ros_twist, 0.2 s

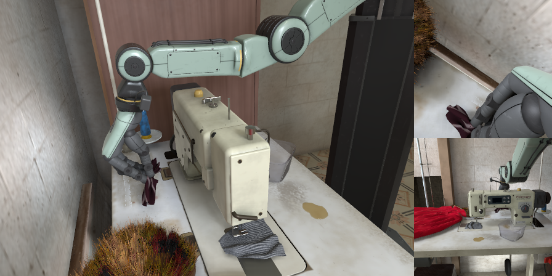R 589 -486 79, -28 30 -91, 59 -69 -41, 0, tips 19 45 149, 28 61 150, 5 60 150, -16 58 146. Camera 1022 -60 449, -78 -44 -44, -47 88 -5

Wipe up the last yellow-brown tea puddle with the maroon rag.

twist: {linear: {x: 0.050, y: 0.028, z: 0.111}, angular: {x: -0.22, y: -0.25, z: 0.12}}
gripper: {position: 0.000}
thumb: {thumb_x: 0.000, thumb_y: 0.000, thumb_z: 0.000}
index: {index_x: 0.000, index_y: 0.000, index_z: 0.000}
middle: {middle_x: 0.000, middle_y: 0.000, middle_z: 0.000}
ring: {ring_x: 0.000, ring_y: 0.000, ring_z: 0.000}
